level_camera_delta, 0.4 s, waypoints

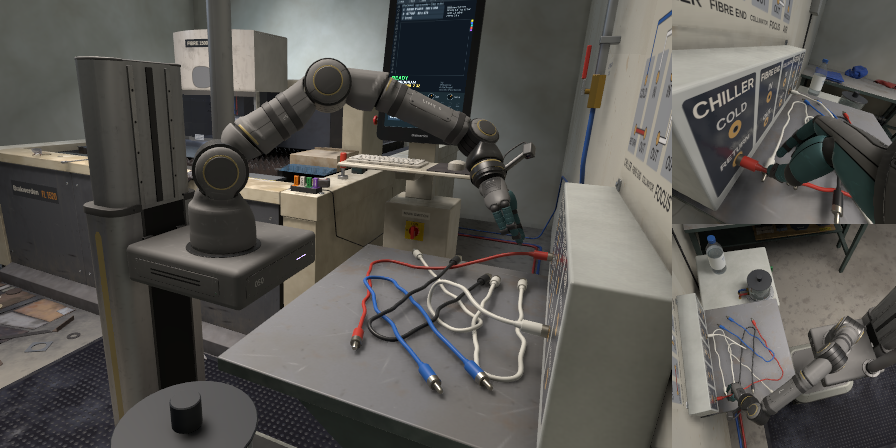R 329 233 739, 48 84 -25, -49 2 -87, 6, tips 13 26 105, 13 53 105, 5 37 62. Base. Camera 318, 1 28 96, 100 -3 0

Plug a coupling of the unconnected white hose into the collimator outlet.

R464482478496442497499t500499500i500500500m500500500
